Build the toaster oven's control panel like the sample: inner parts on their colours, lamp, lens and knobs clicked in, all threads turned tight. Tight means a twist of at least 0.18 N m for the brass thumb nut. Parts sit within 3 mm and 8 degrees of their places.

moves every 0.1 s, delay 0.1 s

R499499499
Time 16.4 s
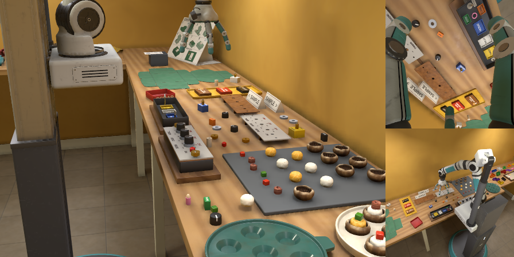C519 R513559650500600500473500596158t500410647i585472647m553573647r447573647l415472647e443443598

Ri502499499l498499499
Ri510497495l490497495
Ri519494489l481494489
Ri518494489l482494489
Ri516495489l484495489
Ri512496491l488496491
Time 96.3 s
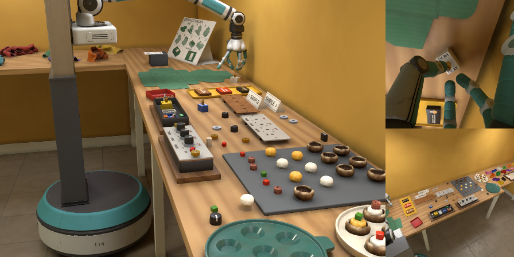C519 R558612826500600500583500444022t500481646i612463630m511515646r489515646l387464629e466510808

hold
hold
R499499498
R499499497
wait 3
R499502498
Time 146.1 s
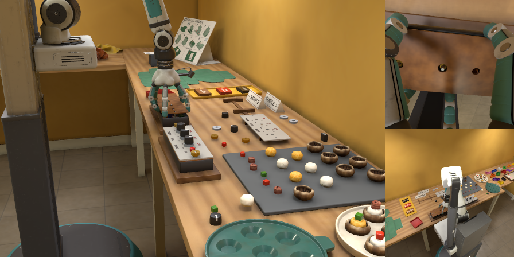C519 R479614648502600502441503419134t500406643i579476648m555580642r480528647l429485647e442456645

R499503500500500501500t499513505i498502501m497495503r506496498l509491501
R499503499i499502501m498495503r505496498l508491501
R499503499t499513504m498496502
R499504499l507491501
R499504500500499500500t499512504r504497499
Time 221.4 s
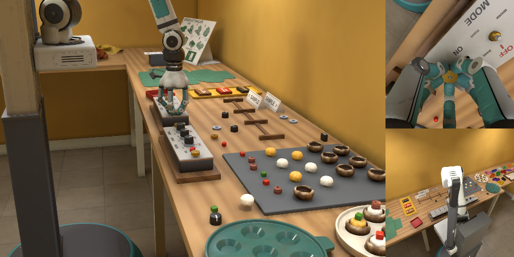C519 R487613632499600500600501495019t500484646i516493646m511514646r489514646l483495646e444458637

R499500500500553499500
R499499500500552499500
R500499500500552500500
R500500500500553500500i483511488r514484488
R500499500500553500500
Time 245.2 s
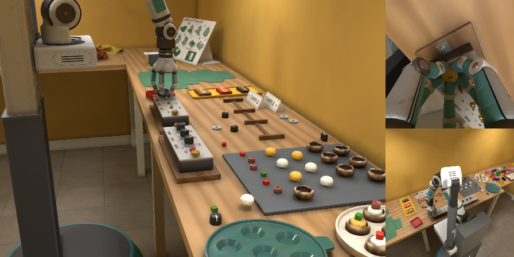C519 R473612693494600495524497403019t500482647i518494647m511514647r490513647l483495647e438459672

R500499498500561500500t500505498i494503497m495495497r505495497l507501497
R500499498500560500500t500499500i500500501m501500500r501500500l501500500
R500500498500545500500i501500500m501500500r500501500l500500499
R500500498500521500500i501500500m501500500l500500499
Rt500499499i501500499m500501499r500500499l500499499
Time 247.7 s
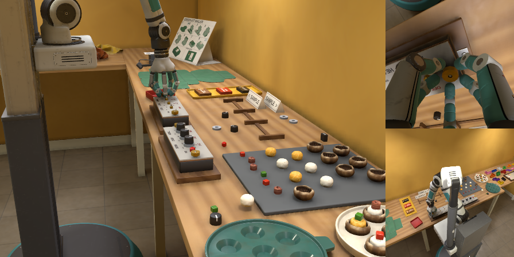C519 R474612693507600496586496551034t500475647i524492647m514520647r486520646l477492646e434457672

R499499498500459500500
R500499499500460500500
R500499499500461500500
R499499499500461500500
R499499498500461500500
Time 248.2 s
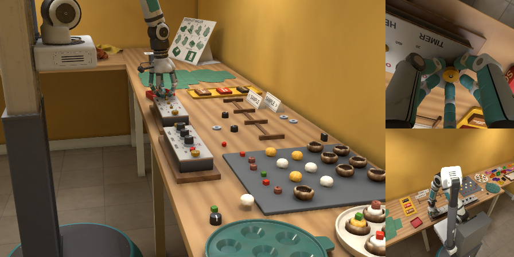C519 R474612693507600502526497597034t500475647i524492647m514520647r486520646l477492646e435456671

R500499498500461500500
R500499499500461500500
R500500499500461500500
R499500499500460500500
R499499499500459500500
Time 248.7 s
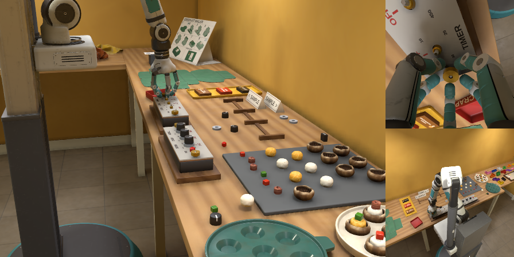C519 R474612693504600506455497589034t500475647i524492647m514520647r486520646l477492646e436456669

R500499499501457500500
R500499499501455500500
R500499499500453500500t500501500i499500500m500499500
R500499499500450500500t500505500i496502500m498496500r502497500l504501500
R499499500499447500500t500505500i495502500m497495500r503496500l504502500
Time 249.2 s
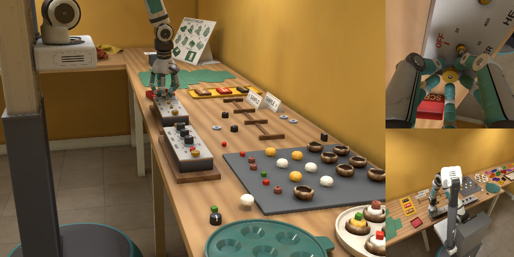C519 R474612693498600507404496529033t500476647i524492647m514520647r486520646l477492646e437457668

R499499501497459499500t500506500i496501500m497495500l505502500
R499499501497480499500t500505500i495501500m496495500r503496500l505502500
Ri495501500m496495500r503496500l505501500
Rt500500499i499500500m499499499r503496500l505502500
Rt500504498i496501498m497496497r502497498l503501498
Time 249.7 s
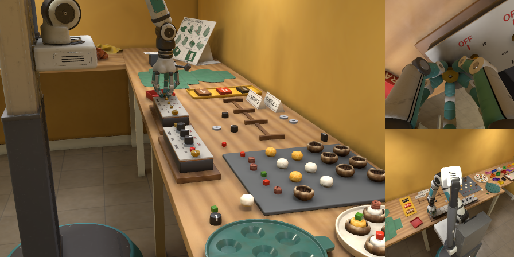C519 R474612693496600502404496472022t500481648i519494648m511516648r489516647l483494647e437458670

R500500498503512500500t500508496i491503495m494491494r505493495l508502495
R500501497504533500500t500510496i488504494m492489494r506492494l510503494
R500500497502548500500r506491495
R499500498501550500500t500509496i489505494m491489493r507490494l512502494
R499500498501549500500t500510495i488505494m491487492r508489493l513502493
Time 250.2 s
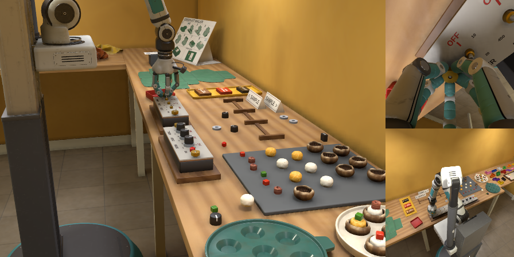C519 R474612693497600506401497513020t500483647i517494647m511515647r489516647l483496647e438457669

R499500498500546500500i487506493m490486491r509488492l514503492
R499500499500543500500
R499500499500542500500
R499500499500541500500
R499500499500540500500
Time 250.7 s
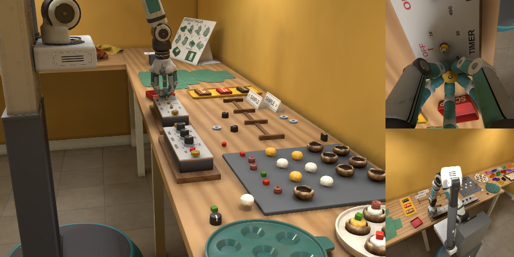C519 R474612693503600506445496583020t500483647i517494647m511515647r489515647l484496646e436456669

R500500499500539500500
R500500499500538500500
R500500499500538499500l514501492
R500500499500538499500
R500499499500538500500
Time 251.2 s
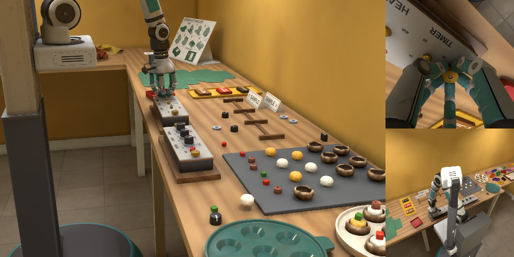C519 R474612693507600502514497599020t500483647i517494647m511515647r489515646l484496646e435456670

R500499499500539500500
R500500499500540500500
R500500499500542499500i487507492m489487491r509488492l514502493
R500499499500544499500
R501499499500546500500
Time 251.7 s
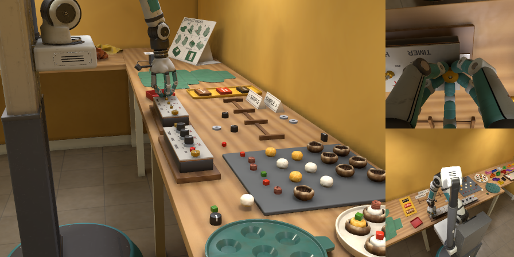C519 R473612693507600497577497564020t500483647i517494647m511515647r489515646l484495646e435457672

R501500498500550500500
R501499498500554500500
R501499498500557500500
R501500498500559499500
R501499498500560499500
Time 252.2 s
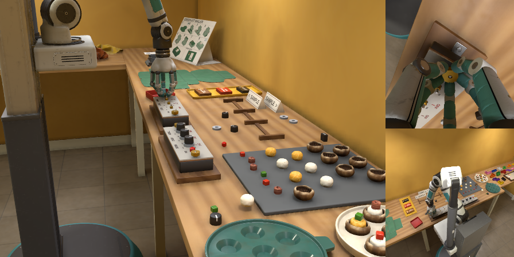C519 R473612693501600493597497474020t500483647i517494647m511515647r489515646l484495646e436458673

R501499498500560500500
R501499498500560501500
R500499498500561500500t500511494i488508493m490488492r510490493
R500499498500561500500
R500499497500560500500t500510495i490507494m492489493r509491494l512502493
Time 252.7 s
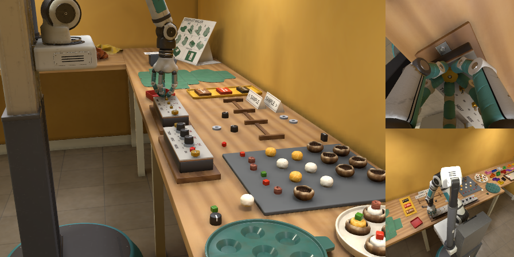C519 R474612693494600496519497402020t500482647i517494647m510514647r489515646l484494647e438459672

R500499497500560500500t500504498i496503497m497495497r503496497l505501497
R500499497500559500500t500499500i500499500m501500500r500499500l501500500
R500499498500541501500i501500500r499500500l499500500
R500499498500517500500t500499500i501500500m500501500
Rm500501500r500501499l500499499
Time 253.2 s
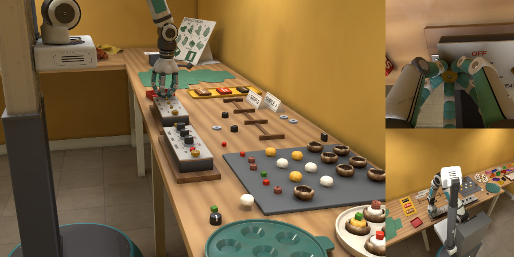C519 R474612693493600503427496432023t500481648i518493647m511515647r488516647l482495647e439458670

Rt500498500i502500500m501502500r499502499l499498499
Rt500494499i506499500m504505499r497505499l496497499
R499499499500492500500i505499500r497505500l495497500
R499499499500470500500t500497499i503499500r499503500l497499500
R499499500500450500500m501501500r500500501
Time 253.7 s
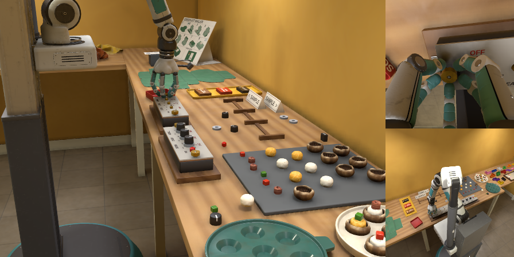C519 R474612693493600502428497431032t500476647i522493647m514519646r485520646l478492646e438458670

R499499500500441500500r501499500
R499499499500440500500
R499499499500440500500
R499499499500440500500
R499499499500440500500
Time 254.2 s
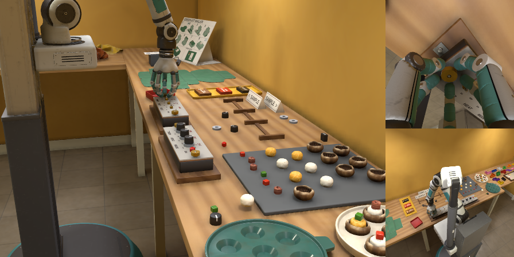C519 R474612693495600495523496403034t500475646i523492647m515520646r485520647l476492647e438459672

R499499499500440500500
R499499499500440500500
R498499498500441500500
R499499498500443500500
R499499498500445500500
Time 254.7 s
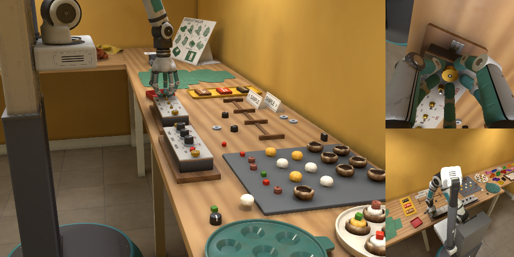C519 R474612693502600493598496479034t500475646i523492647m515520646r485520647l476492647e435458673

R499499499500449500500
R499499499500452500500
R500499498500455500500
R500499498500458500500
R499499498500459500500
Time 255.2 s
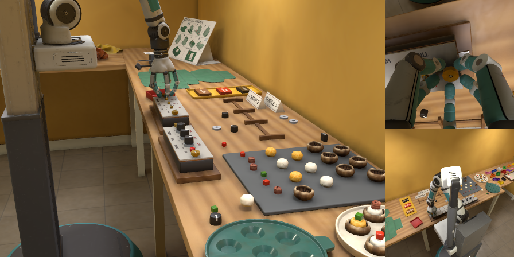C519 R474612693507600497575496566034t500475646i523492647m515520646r485520646l476492647e434456672

R499499499500460500500
R500499499500461500500
R500499499500461500500
R500499498500461500500
R500499498500461500500
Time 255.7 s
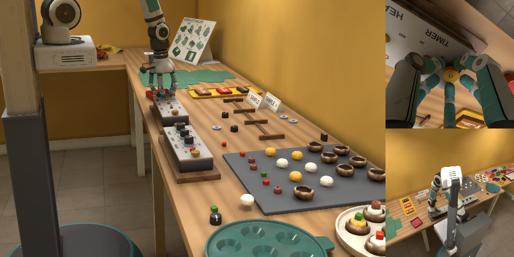C519 R474612693507600503510497599034t500475646i523492647m515520646r485520647l476492647e435456670

R499499499500461500500
R499500499500460500500
R500500499500459500500
R500499499500459500500
R500499499501458500500
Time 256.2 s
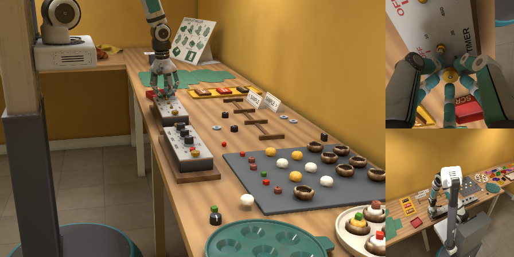C519 R474612693503600506441497580034t500475646i523492647m515520646r485520646l476492647e436456669

R499499499501455500500
R499499499500452500500i499501500l501501500
R500499499500449500500t500504500i496502500m498497500r503497500l504502500
R500499500498448500500i495502500m497496500r503496500l505502500
R499499501497461499500t500504500i495501500r503496500l505501500
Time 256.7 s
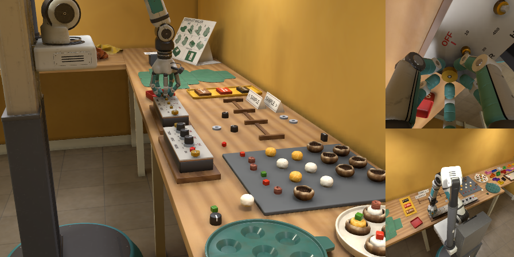C519 R474612693497600507400496507032t500476646i522493647m514520646r486520647l477493647e438457668

R499499501498482499500t500504500i495501500m497496500r503496500l505501500
Rt500504500i495501500m497496500r503496500l505502500
Rt500504500i499500499m500500499r503496500l505502500
Rt500501499i495501497m498497498r502497498l503501498
R500500497503514501500t500505497i490503495m495492495r505493495l508502495
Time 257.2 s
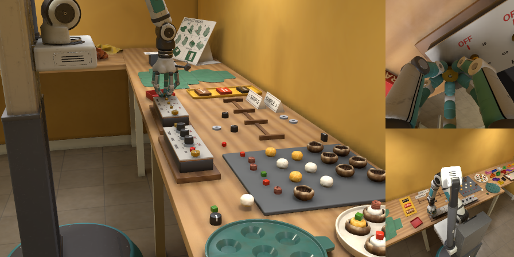C519 R474612693496600502404496472023t500481647i518494648m512517647r489515648l483494648e437458670

R500501496503535501500t500506496i487504494m493490494r506491494l510503494
R500500497502548500500t500507497r506490494
R499500498501551499500t500507496i488504494m494490494r507489493l512503493
R499500498500550500500t500508496i487504493m493488494r508488492l514504492
R499500498500546500500i487505493r509487492
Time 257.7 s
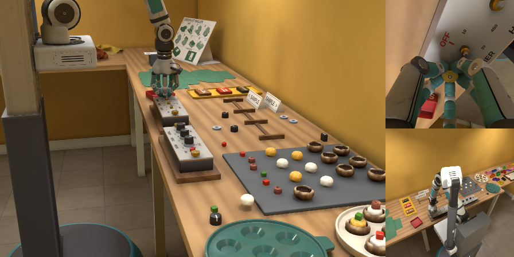C519 R474612693499600508406496533021t500482646i517495647m511516646r489515647l483495647e437457668

R499499498500543500500m493488493
R499499499500542500500r508487492
R499500499500541500500
R499499498500540500500
R500499498500539500500
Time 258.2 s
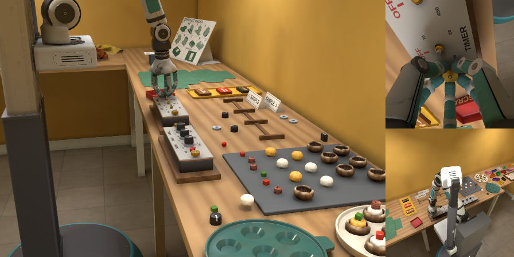C519 R474612693504600506459496591020t500482646i517495647m510516646r490515647l484495646e436456669

R500500499500539500500
R499499499500538499500
R499499498500538499500
R500500499500538500500
R500499499500539500500
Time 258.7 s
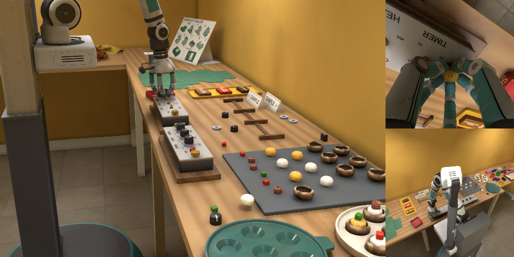C519 R474612693507600502529496596020t500482646i517495647m511516646r490515647l484495646e435456671

R500499498500540500500
R500499499500542500500
R500499499500545500500
R500499499500547499500
R500499499500550499500
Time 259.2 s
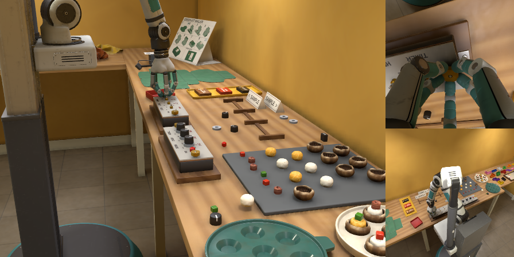C519 R474612693506600496587497548020t500482646i518494647m511515646r490514646l484494646e435457672

R500499499500553500500
R500499499500557500500
R500499499500559500500
R500499499500560500500
R501499498500561500500i485506492m493489494r506488493l512505493
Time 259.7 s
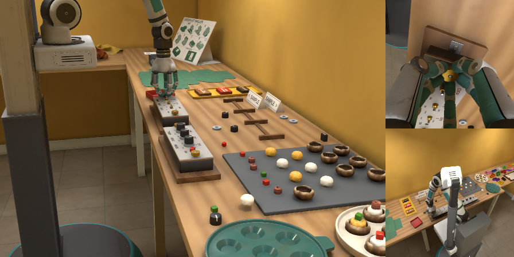C519 R473612693500600493588496452020t500482646i517494647m511515646r490514646l484494646e436458673

R501499498500561500500
R500499498500560500500
R500499498500560500500
R500499498500560500500t500507496i489505494m496491495r506491494l511505494
R500499498500560500500t500503499i496502498m498497499r502496498l504502498
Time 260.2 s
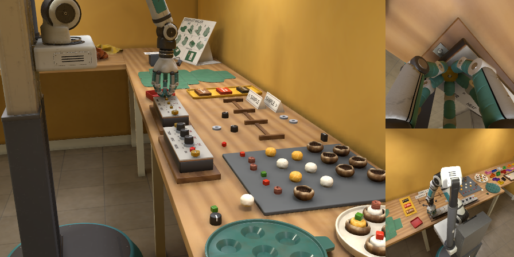C519 R474612693494600497494497400020t500481646i517494647m510515646r489514646l484494647e438459672

R500499498500558500500t500499500i501500500m501500500r501500500l500499500
R500499498500538500500r500500499
R500499498500515500500t500499500i501500500m501500500r500500499l500500499
Ri501500500m501501500r500500499l500500499
Rt500498500i503499500m502503500r499501500l499499499
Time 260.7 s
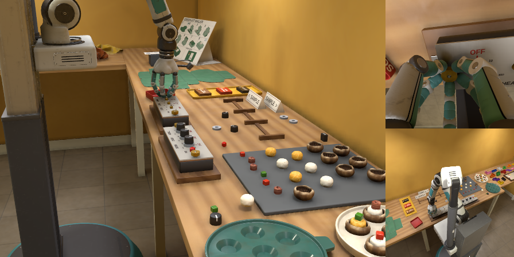C519 R474612693493600502425496434024t500480647i518494647m511516647r488516647l481493647e438458670

Rt500496500i504499500m502504500r498502500l497498500
R499499499500488500500m502503500r497502500l497498500
R499499500500465500500t500499500r498502500l498499500
R499499500500447500500i502499500l498500500
R499499499500441500500t500500499
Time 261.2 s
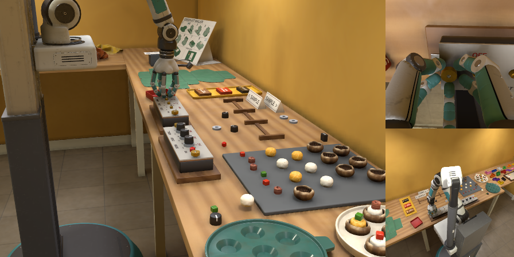C519 R474612693493600501442496418031t500476647i522493647m514519647r486518647l478492647e438459670

R499499499500440500500t500499500r500501500
R499499499500440500500
R499499499500440500500
R499499499500440500500
R499499499500440500500
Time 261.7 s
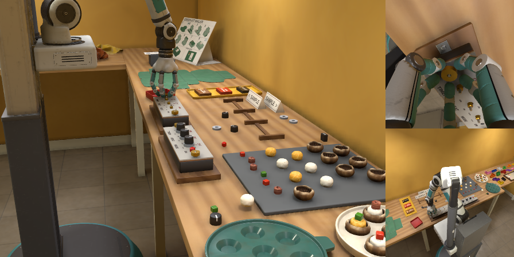C519 R474612693496600494548496412033t500475647i523492647m514520647r485520647l477492647e437459673

R498499499500440500500
R498499498500441500500l500501500
R499499498500443500500
R500499498500446500500
R500499499500450500500
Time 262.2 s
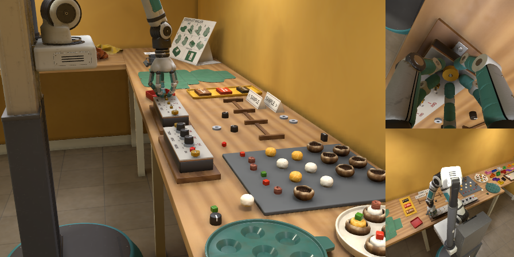C519 R474612693504600494600496504033t500475647i523492647m514520647r485520647l477492647e435457673

R499499499500453500500
R499499498500455500500
R499499498500458500500
R500499499500460500500
R500499499500460500500
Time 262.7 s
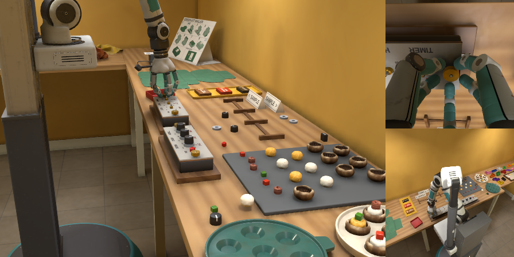C519 R474612693507600499561496579033t500475647i523492647m514520647r485520647l477493647e434456671

R500499498500460500500
R499499498500461500500
R499499499500461500500
R500499499500461500500
R500499499500461500500
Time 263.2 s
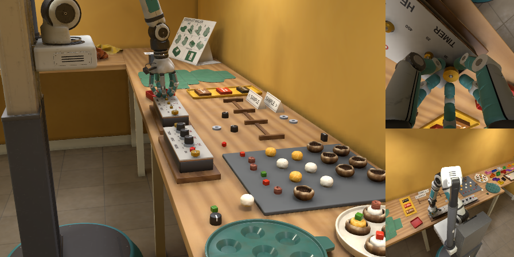C519 R474612693506600504493496600033t500475647i523492647m514520647r485520647l477493647e435456670

R500500499500461500500
R499500499500460500500
R500499499500459500500
R500499499500456500500
R499499499500454500500
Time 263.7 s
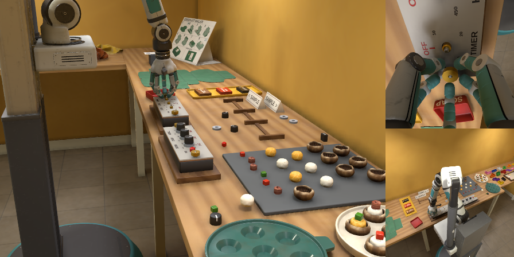C519 R474612693502600507427496569033t500475647i523492647m514520647r485520647l477493647e436457669

R499499499501452500500t500502500i497501500m499498500r502498500l502500500
R500499499501449500500t500505500i494502500m497496500r503496500l505501500
R500499500498449499500t500505500m497496500r503496500
R499499501496465499500t500505500i494502500m497496500r504495500l505502500
R499499501498486499500t500505500i494502500m497495500r504495500l505502500
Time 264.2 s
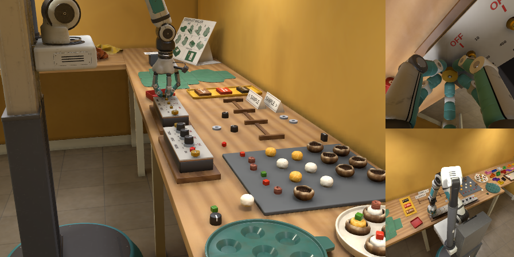C519 R474612693496600505401497485025t500479647i519494647m512517647r488517647l480493647e438458669

Rt500505500i498501499m500499500r504495500l506502500
R500499499500500500500t500502498i493502496m497496497r503496497l504502497
Rt500508495i485504491m492489492r508489492l512504492
Rt500513492i478506487m487482488r512483487l519506488
R500499499501502500500t500510494i482505490m490486491r510487490l515505491
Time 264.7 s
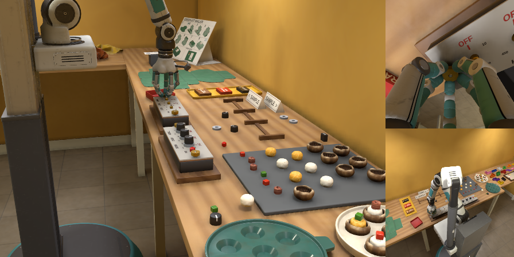C519 R474612693496600502404496472020t500482646i518495648m511516647r490514647l483494647e437458670

R500499497504518501500
R500500497504539500500t500511494i480505489m489486490r511486489l516506490
R500500497502550500500t500509496i483504491m490487492r510487491l515505492
R499499498500550500500t500511495i481505490m489486490r512485489l517506490
R499500498500548500500t500512493i479505488m488484488r513483487l519507488
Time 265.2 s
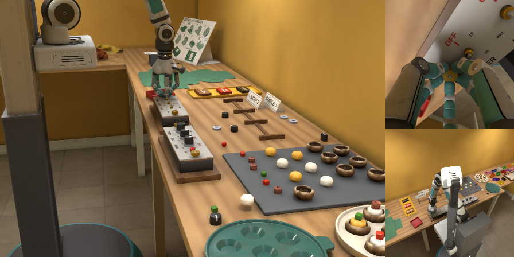C519 R474612693498600507402496519019t500483646i517495647m511515647r489514647l483494647e438457669

R499500498500546500500t500514492i477506486m486482487r514482486l521507486
R499499498500543500500
R499499499500541500500t500513493l521507487
R499500499500540500500m486483487
R500499499500539499500
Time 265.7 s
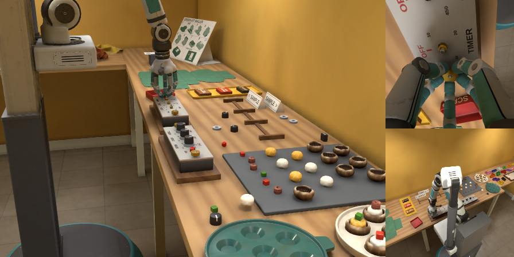C519 R474612693503600506448496586019t500484646i517495647m511515647r490514647l484494646e436456669

R500499499500539499500
R500500499500539500500
R500499498501538500500
R500499498500537499500
R500500499500538499500
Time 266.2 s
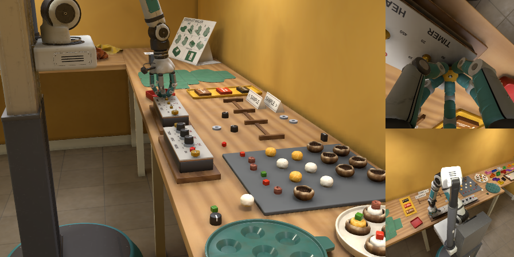C519 R474612693506600502518496598019t500484646i517495647m511515647r490514647l484494646e435456670

R500499499500540500500
R500499499500541500500
R500500499500542500500
R500499499500544500500i477505486m485483487l520508487
R500499498500547500500
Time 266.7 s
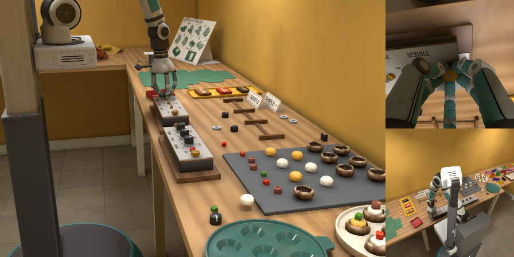C519 R473613693506600497580497560019t500483646i517495647m511515646r490514647l484494646e435457672

R500500498499551499500
R500499498499555500500
R501499498500558500500
R501500498500559500500
R500499498500560500500t500514492m484485487l520508487
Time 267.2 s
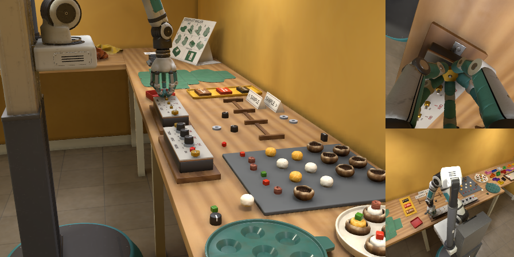C519 R473613693501600493595497468019t500483646i517494647m512514646r490514646l484495646e436458673

R500499498500561500500
R501500498499561500500
R501499498499560500500i479510487m482486488r510480487l520505488
R500499498500561500500i482513488m483487488r508479487l521501488
R499499498500561500500t500515491i486517489m484489489r505477487l524496487
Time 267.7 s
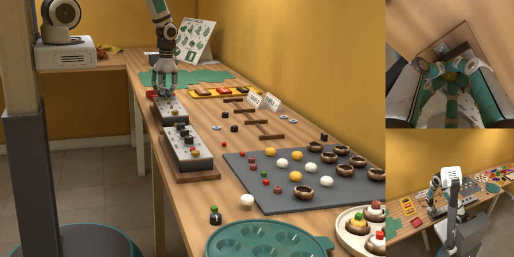C519 R474613693494600495513496401018t500482646i512488646m511512646r495516646l482501646e438459672

R499499498500561500500i489520490m483491490r502476487l525492487
R499499498500555500500i489522490m481492490r500475487l525490487
R499499498500534500500i490523490r498473487l525488487
Ri490524490m480493490r497472487l526487487
R499499499500499500500
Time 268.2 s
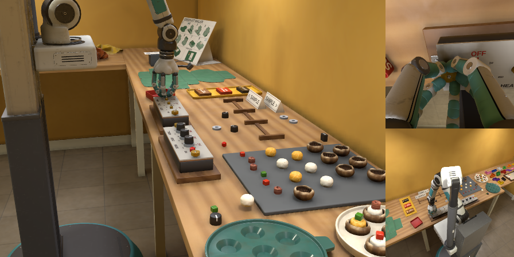C519 R474613693493600502427496432018t500482646i511488646m513510645r498517645l482502646e439459670

Ri489524489m479494490l526487486
hold
hold
hold
R499499500499502499500t500513492i487517490m482494491r502477488l523492488
